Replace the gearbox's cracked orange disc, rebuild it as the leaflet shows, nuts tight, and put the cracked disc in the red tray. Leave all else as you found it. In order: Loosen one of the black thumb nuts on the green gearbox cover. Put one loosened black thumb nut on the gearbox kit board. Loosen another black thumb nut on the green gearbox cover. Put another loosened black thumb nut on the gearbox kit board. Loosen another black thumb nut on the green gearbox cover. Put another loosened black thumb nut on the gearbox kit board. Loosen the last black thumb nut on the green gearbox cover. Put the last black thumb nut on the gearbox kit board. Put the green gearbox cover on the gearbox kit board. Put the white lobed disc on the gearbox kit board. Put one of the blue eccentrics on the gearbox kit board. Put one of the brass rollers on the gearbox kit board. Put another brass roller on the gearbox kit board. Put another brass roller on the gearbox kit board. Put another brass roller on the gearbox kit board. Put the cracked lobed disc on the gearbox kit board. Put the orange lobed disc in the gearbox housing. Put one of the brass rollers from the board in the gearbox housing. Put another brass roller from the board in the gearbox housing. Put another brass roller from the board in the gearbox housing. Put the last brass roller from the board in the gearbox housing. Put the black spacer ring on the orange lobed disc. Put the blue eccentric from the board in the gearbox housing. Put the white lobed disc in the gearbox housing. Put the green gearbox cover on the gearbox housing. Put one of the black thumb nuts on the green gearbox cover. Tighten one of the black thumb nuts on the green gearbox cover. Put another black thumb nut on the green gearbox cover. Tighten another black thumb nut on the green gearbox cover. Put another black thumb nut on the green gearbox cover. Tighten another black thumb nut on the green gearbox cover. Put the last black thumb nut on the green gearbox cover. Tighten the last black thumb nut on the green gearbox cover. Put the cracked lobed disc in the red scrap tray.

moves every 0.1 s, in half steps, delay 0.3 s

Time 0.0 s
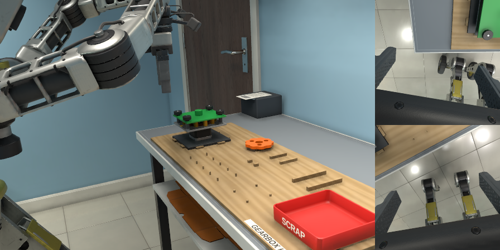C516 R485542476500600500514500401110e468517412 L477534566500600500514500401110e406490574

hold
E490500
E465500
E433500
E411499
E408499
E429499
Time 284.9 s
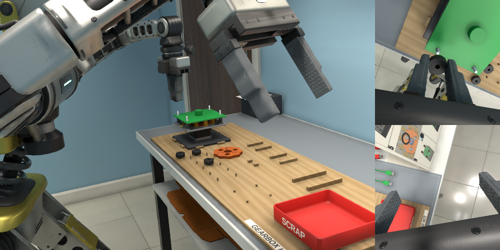C516 R531528347541583462432500427110e449516345 L488563536500600499560499420023e437513588

L500538500
L500524500
L500516500
L500514500
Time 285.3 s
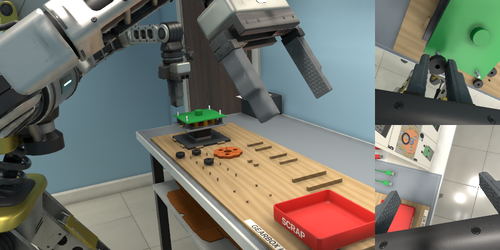C516 R531528347541583462432500426110e449516346 L488569536500600500560499420023e437514588

L500514500
L500516500
hold
L500504500
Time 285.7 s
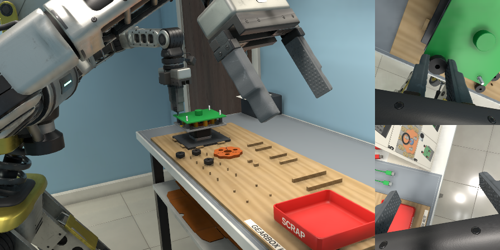C516 R531527347541583462432500426110e449516346 L488572536500600499560499420023e437515588

hold
hold
L500502500500548500500
L500502500500598500500
L500502500500618500500e502504500
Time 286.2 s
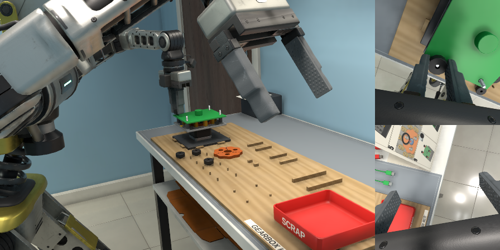C516 R531528347541583462432500426110e449516346 L488573536500600500560499420023e438516588

L500502500500620500500
L500502500500620500500
L500502500500620500500e502504500
L500502500500620500500
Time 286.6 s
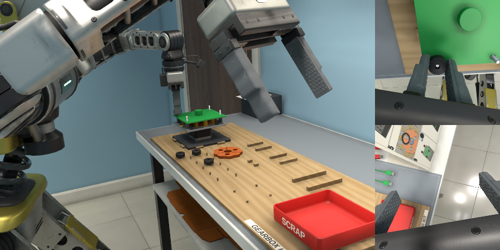C516 R531528347541583462432500427110e449516345 L488573536500600500475500403023e438517588

L500502500500618500500
L500502500500618500500e500502500
L500502500500620500500
L500502500500620500500
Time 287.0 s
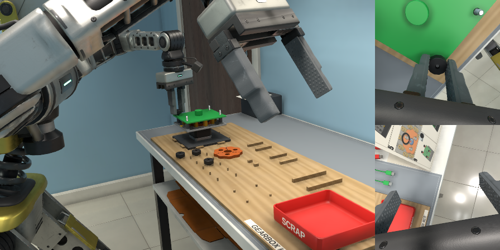C516 R531528347541583462432500427110e449516345 L488573536500600500410500457023e438518588

L500502500500620500500
L500502500500620500500e500506502
L500502500500618500500
L500502500500618500500e500502500
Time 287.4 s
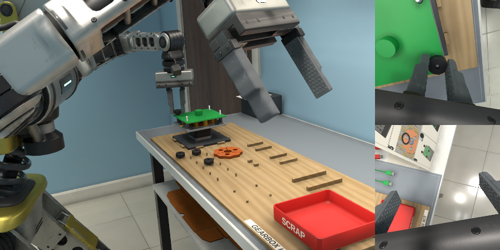C516 R531527347541583462432500426110e449516346 L488573536500600500409500542023e439519589

L500502500500620500500
L500502500500620500500
L500502500498620500500e498504502
L500502500500620500500
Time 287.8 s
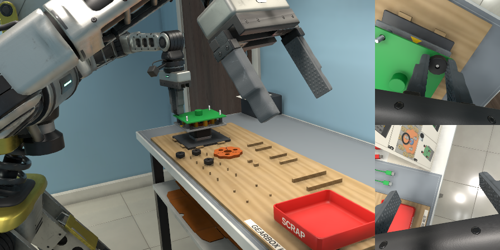C516 R531528347541583462432500427110e449516346 L488573536500600500474500597023e439520589

L500502500500612500500
L500502500500570500500
L500502500500526500500
hold
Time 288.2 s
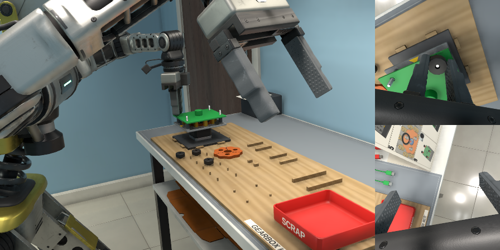C516 R531527347541583462432500426110e449516346 L488573536500600500547500588023e439521589

hold
L500502500500494500514
L500502500500482500511
L500502500500444500500e500492498
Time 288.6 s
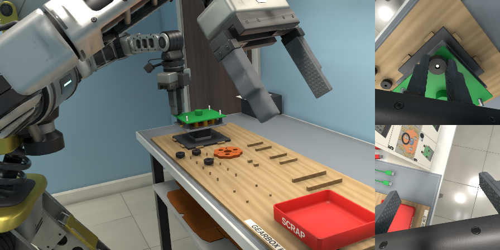C516 R531528347541583462432500426110e449516346 L488573536501600500557500582028e439522589

L500500500500404500500
L502498500500384500500
L500500500500380500500
L500500500500380500500e498492500
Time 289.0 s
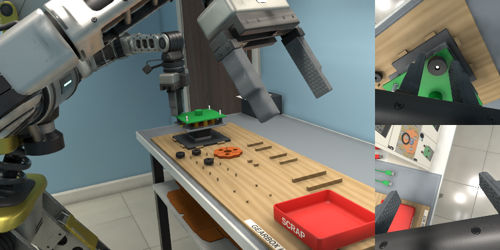C516 R531528347541583462432500427110e449516346 L488573536500600500511500599034e439521589

L500500500500380500500
L500498500500380500500
L500500500500380500500e498492500
L500500500500382500500
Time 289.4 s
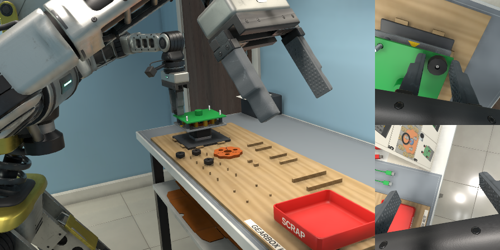C516 R531527347541583462432500426110e449516346 L488573536500600500430500572034e439520589

L500500500500382500500
L500500500500380500500
L500500500500380500500e498490498
L500500500500380500500
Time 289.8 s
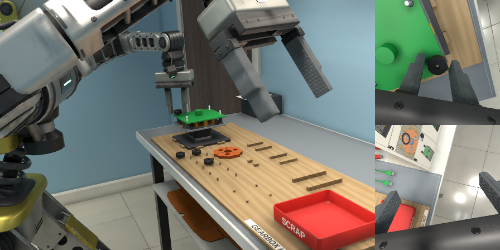C516 R531528347541583462432500427110e449516345 L488573536500600500400500492034e438519589

L500500500500380500500
L500500500500380500500
L500500500500382500500e500492498
L500500500500382500500
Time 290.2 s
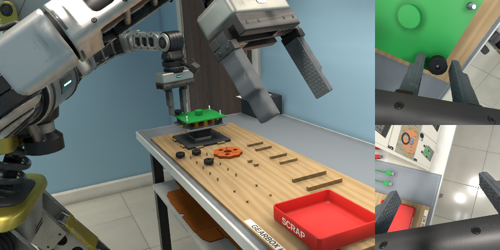C516 R531528347541583462432500427110e449516346 L488573536500600500434500425034e438518588

L500500500500380500500
L500500500500380500500e500488496
L500500500500380500500
L500500500500380500500
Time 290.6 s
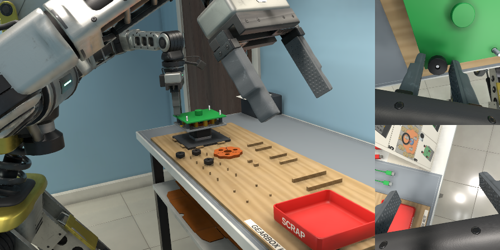C516 R531527347541583462432500426110e449516345 L488573536500600500516500401034e438517588

L500500500500382500500
L500500500500382500500e500494498
L500500500500380500500
L500500500500380500500e496490500
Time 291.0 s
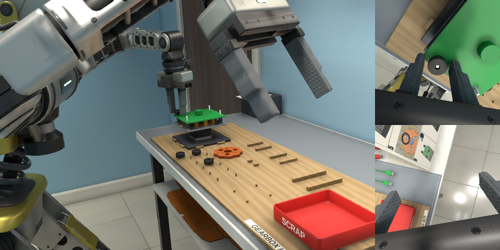C516 R531528347541583462432500427110e449516346 L488573536500600500586500449034e438515588

L500500500500388500500
L500500500500430500500
L500500500500474498500
hold
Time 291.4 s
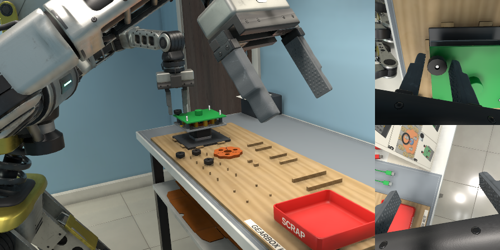C516 R531527347541583462432500426110e449516346 L488573536500600500592500539034e438513587

L500500500500500500500
L500500500500500500480
hold
hold
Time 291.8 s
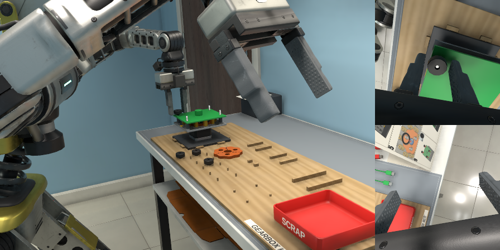C516 R531528347541583462432500426110e449516346 L488573536500600500590500543034e437514588

hold
L500500500500508500500
L500500500500550500500
L500500500500594500500e502500498
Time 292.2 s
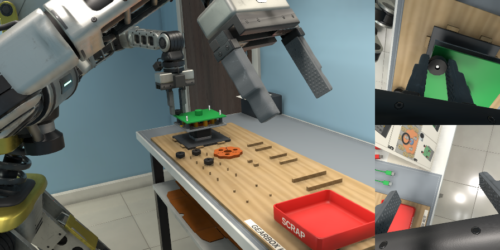C516 R531528347541583462432500426110e449516346 L488573536500600500590500543025e437514588

L500500500500616500500
L500500500500620500500
L500500500500620500500
L500500500500620500500e502504500
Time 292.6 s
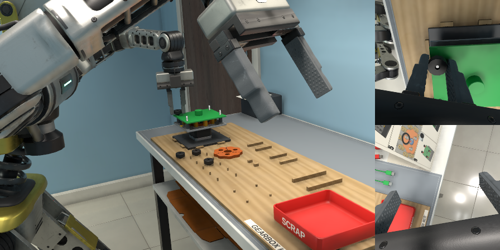C516 R531528347541583462432500427110e449516346 L488573536500600500599500488025e438514588

L500500500500620500500
L500500500500622500500
L500500500500622500500e500502500
L500500500500620500500
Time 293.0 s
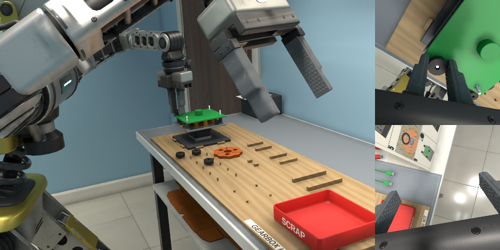C516 R531527347541583462432500427110e449516345 L488573536500600500544500410025e438516588

L500500500500620500500
L500500500500620500500
L500500500500620500500e502504500
L500500500500620500500
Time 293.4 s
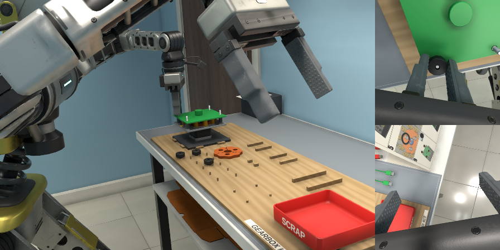C516 R531528347541583462432500426110e449516346 L488574536500600500458500409025e438517588

L500500500500620500500
L500500500500620500500e500502500
L500500500500622500500
L500500500500622500500
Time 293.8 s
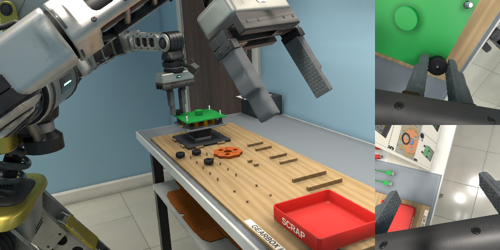C516 R531527347541583462432500426110e449516345 L488574536500600500406500465025e438519589

L500500500500620500500
L500500500500620500500e500500500
L500500500500620500500
L500500500500620500500
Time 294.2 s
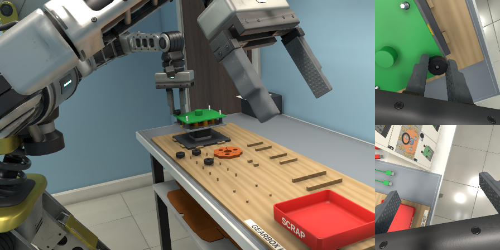C516 R531527347541583462432500427110e449516346 L488574536500600500420500559025e439520589

L500500500500620500500
L500500500500622500500e500500500
L500500500500622500500
L500500500500612500500
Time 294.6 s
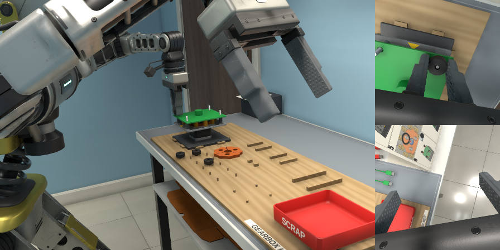C516 R531527347541583462432500426110e449516346 L488574536500600500484500599025e439521589

L500500500500570500500
L500500500500526500500
hold
hold
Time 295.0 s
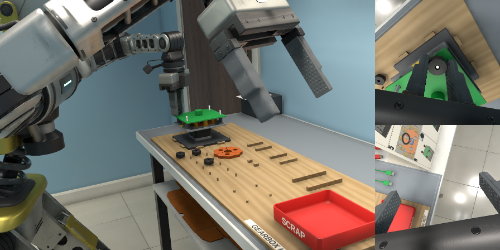C516 R531527347541583462432500426110e449516346 L488574536500600500555500584025e439522589

L500500500500496500515
L500500500500484500509
L500500500500444500500
L500500500500404500500e500492498
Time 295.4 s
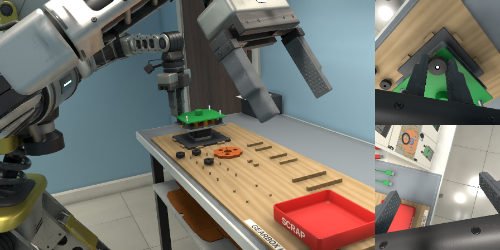C516 R531528347541583462432500426110e449516346 L488574536500600500555500584040e439522589

L500500500500384500500
L500498500500382500500
L500500500500380500500e500494498
L500500500500380500500
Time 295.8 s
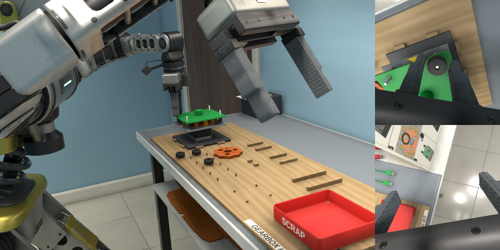C516 R531528347541583462432500427110e449516346 L488574536500600500489500599034e439521589

L500500500500380500500
L500500500500380500500e500492498
L500500500500382500500
L500500500500382500500
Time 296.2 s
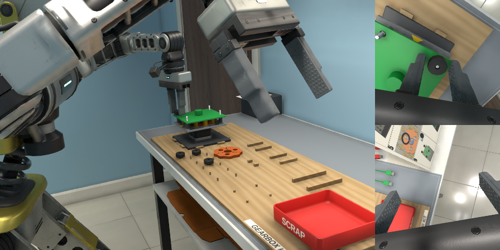C516 R531528347541583462432500427110e449516346 L488574536500600500416500554034e438520589

L500500500500380500500e500494498
L500500500500380500500
L500500500500380500500
L500500500500380500500e500492498
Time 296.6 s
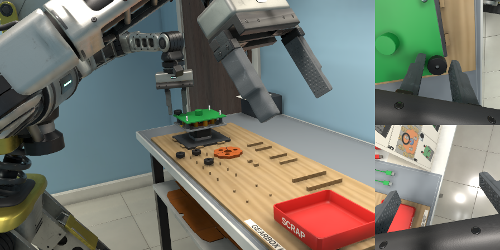C516 R531528347541583462432500426110e449516346 L488574536500600500402500481034e438519589

L500500500500380502500
L500500500500382500500
L500500500500382500500e500492498
L500500500500380500500
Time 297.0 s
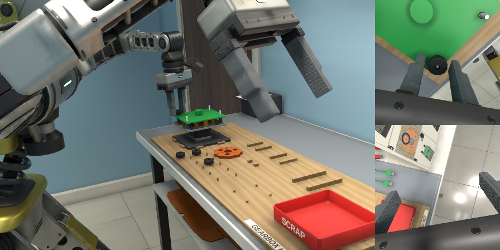C516 R531527347541583462432500426110e449516346 L488574536500600500452500412034e438517588

L500500500500380500500
L500500500500380500500e498492498
L500500500500380500500
L500500500500382500500
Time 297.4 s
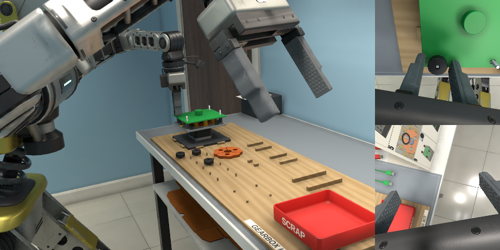C516 R531528347541583462432500427110e449516345 L488574536500600500537500407034e438516588

L500500500500382500500e498494500
L500500500500380500500
L500500500500380500500
L500500500500388500500e498490498
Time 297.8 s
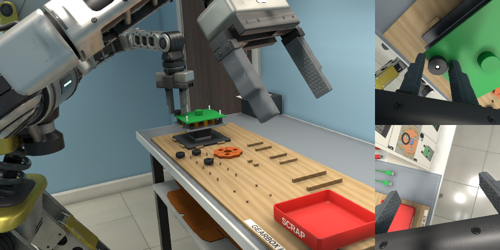C516 R531527347541583462432500426110e449516346 L488574536500600500598500480034e438515588

L500500500500430500500
L500498500500474500500
L500500500
hold
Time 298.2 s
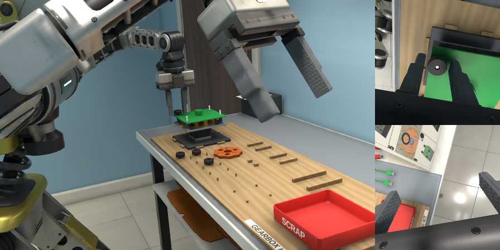C516 R531528347541583462432500426110e449516346 L488574536500600500591500542034e438513587

L500500500500500500480
hold
hold
hold
